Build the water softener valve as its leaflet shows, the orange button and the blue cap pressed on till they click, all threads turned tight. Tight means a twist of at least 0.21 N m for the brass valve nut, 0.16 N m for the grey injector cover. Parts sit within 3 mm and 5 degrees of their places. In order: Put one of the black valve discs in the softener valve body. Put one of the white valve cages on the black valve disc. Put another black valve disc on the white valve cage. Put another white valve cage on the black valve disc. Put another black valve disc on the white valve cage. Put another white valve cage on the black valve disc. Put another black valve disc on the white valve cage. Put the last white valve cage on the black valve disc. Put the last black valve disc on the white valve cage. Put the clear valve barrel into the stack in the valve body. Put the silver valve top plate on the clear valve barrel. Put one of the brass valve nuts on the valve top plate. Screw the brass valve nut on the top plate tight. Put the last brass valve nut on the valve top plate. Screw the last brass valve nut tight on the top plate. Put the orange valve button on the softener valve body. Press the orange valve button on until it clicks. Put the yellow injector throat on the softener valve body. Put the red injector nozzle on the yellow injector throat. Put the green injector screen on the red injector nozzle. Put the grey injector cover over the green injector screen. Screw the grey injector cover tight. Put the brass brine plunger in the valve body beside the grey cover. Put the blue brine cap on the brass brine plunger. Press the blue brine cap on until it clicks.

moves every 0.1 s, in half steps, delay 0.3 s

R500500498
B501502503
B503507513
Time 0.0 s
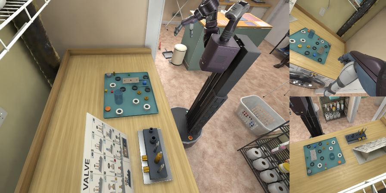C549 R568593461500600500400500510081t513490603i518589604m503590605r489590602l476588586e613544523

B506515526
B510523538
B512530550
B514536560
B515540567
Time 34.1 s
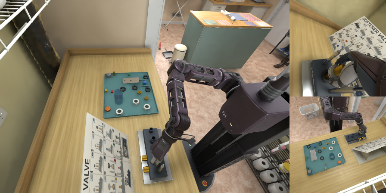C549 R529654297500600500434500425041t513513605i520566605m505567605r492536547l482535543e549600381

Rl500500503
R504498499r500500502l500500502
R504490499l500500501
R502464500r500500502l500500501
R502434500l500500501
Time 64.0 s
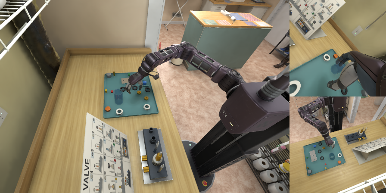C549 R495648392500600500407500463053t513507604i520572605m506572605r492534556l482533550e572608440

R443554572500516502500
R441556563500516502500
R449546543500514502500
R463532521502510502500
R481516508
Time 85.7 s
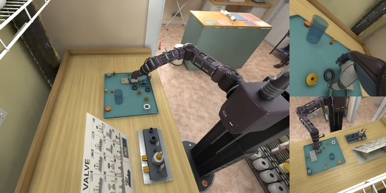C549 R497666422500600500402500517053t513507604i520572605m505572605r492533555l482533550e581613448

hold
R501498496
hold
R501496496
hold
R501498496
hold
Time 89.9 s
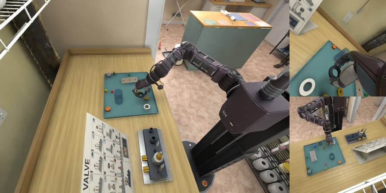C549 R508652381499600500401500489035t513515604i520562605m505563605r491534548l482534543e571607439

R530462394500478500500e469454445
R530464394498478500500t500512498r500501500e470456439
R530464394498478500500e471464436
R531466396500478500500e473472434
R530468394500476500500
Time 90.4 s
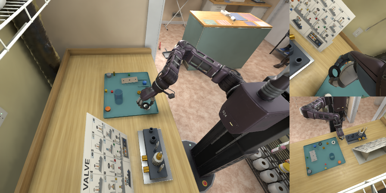C549 R515642354500600500404500470035t514515604i520562605m505563605r492535547l482535543e562597425

R528470393500476500500
R529472390500476500500
R529478390500476500500
R527482391498476500500e488486417
R526490391498476500500e491490414
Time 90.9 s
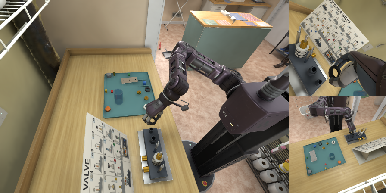C549 R522634326500600501413501451035t513515604i520562605m505563605r492536547l482535543e555591405

R524496395498476500500
R520504415500480500500
R513506442500486500500
R509506472
R504502491498498502500
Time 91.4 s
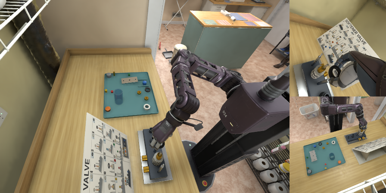C549 R528632300501600501425501434035t513515604i520562605m505563605r492536547l482535543e552590383

hold
R502500500
hold
hold
hold
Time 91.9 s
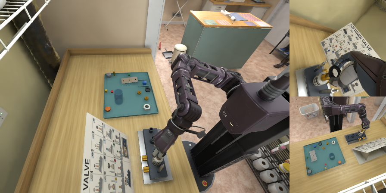C549 R528633296500600500427500432035t513515604i520562605m505563605r492536547l482535543e552591380

hold
R504500501
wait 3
R504518499
R504538499
R504548497
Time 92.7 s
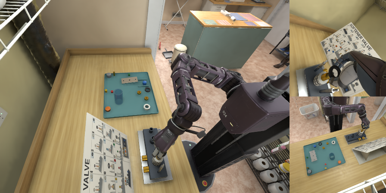C549 R528633297500600500427500432035t513515604i520562605m505563605r492536547l482535543e552591380

R502544498
R504542499e496516499
R504538499
R504532499
R502528500
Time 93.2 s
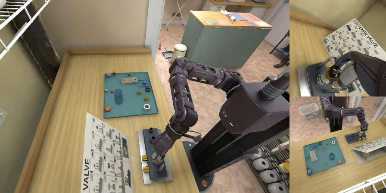C549 R529644296500600500427500432035t513515604i520562605m505563605r492536547l482535543e550597380

R502516498
hold
hold
R504498499
Rt500509499i499496499m500495499
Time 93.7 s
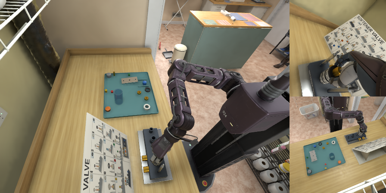C549 R529650296500600500427500432035t513515604i520562605m505563605r492536547l482535543e549600380

R502498500t500503500i500499500m500498500
Rt500499500i500501500m500501500
Rt500497500i500503500m500503500
Rt500495500i500505500m500505500
Rt500493500i500508500m500508500r500500503l500500502
Rt500495500i500506500m500505500r500499503l500499502
Rt500498500r500500505l500498505
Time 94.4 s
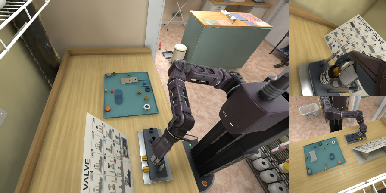C549 R529650296500600500427500432040t513512605i520564605m505565605r492536547l482535543e549600380

Rr500500503l500499503
R502498500r500500503
R502490500l501500501
R504462499r500500502l501500501
R504436499
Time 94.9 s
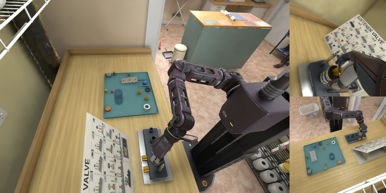C549 R529650296500600500427500432051t513507605i520571605m505571605r492535552l482533547e549600380

R502428502r500500501l500500501
R498438511500502500500t500499500i500501500m500501500r500499501l500500501
R490468541500504500500l500500501e505478538
R482498573500508500500l500500501
R476518598500512500500r500499501l500500501
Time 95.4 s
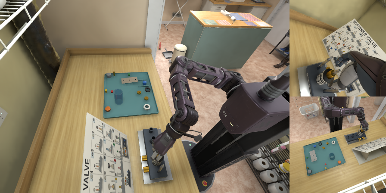C549 R529638297500600500427500432051t513507605i520571605m505571605r492535554l482533548e551593381

R478526608500512500500
R481530612500512500500
R485534611502512500500e521520598
R489538608502512500500e526522593
R491540608502512500500e532526592
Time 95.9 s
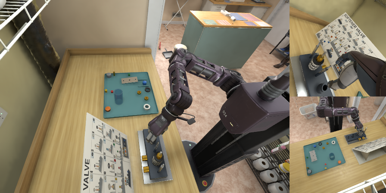C549 R523639319500600499421499439052t513507605i520572605m505572605r492533556l482533550e553596404

R494542605500512500500e538530588
R495546609500512500500e546532589
R498548606502510500500
R500550604502510500500
R499552600500510500500
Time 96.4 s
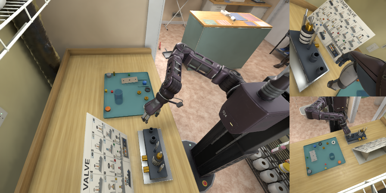C549 R520650348500600499415499448052t513507605i520572605m505572605r492533556l482533550e562603427

R497550598500508500500
R495538578502506500500
R492524554502506500500
R495512525
hold
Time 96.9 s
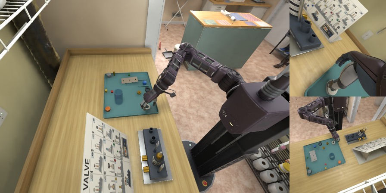C549 R520663375500600499411499455052t513507605i520572605m505572605r492533556l482533550e576611444

hold
R502498498
hold
hold
hold
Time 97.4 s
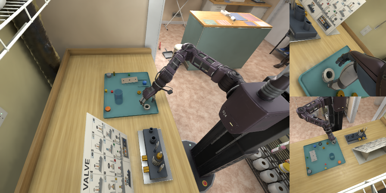C549 R519665380500600500410500457052t513507605i520572605m505572605r492533556l482533550e578612445

R499498496
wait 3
R502524498
R502546498i500499500m500499500e495512497
R502550498t500505500i500497500m500497500r500500499e495512497
R502538500t500499500i500499500m500499500r500501500e498510498
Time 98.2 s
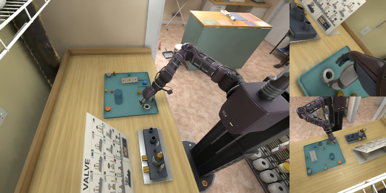C549 R518665380500600500410500457052t513507605i520572605m505572605r492533556l482533550e577613445

R504522499t500505500i500497500m500498500r500500499
R502506498t500499500i500501500m500500499r500500501
R502500498i500501500m500500499
Rt500504500i500495500m500495500
Rt500504500i500495500
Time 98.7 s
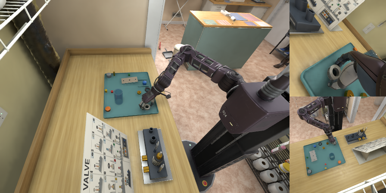C549 R518675380500600500410500457048t513509605i520569605m505570605r492534555l482533550e576615444

Rt500506500i500495500
Ri500495500m500495500
Rt500504500i500495500m500495500
Rt500501500i500499500m500499500r500500499
Rt500507499i499499500m500499500l500500499
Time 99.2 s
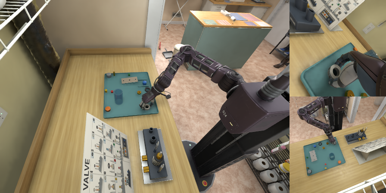C549 R518675380500600500410500457039t513513605i520565605m505565605r492534556l482533550e576615444

Rt501512498i499497500m500497499r500500497l500500498
Ri499496499l501500498
Rt501512498i500493499m500493498l501501498
Ri500492499r500500498l501501498
Rt500512498r500500498
Rr500500498l500500498
